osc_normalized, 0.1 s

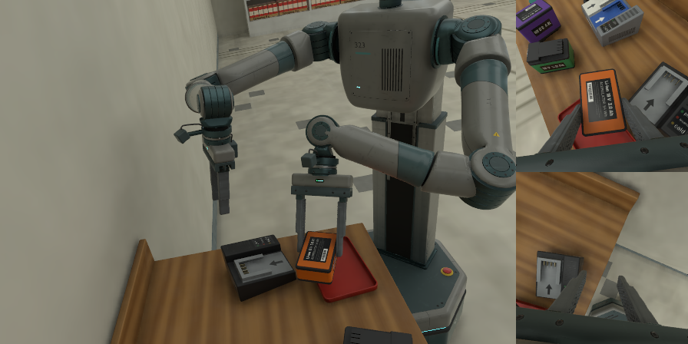R 707 -155 156, 15 -8 -99, -50 -87 -1, 62. L 674 110 95, 49 19 -85, 36 -93 0, 75. Camera 1195 489 684, -61 -61 -50, -63 76 -16

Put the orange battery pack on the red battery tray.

[0.000, 0.000, 0.000, 0.000, 0.000, 0.000, 0.04, -0.045, -0.001, -0.005, -0.001, 0.001, 0.109, -0.01]
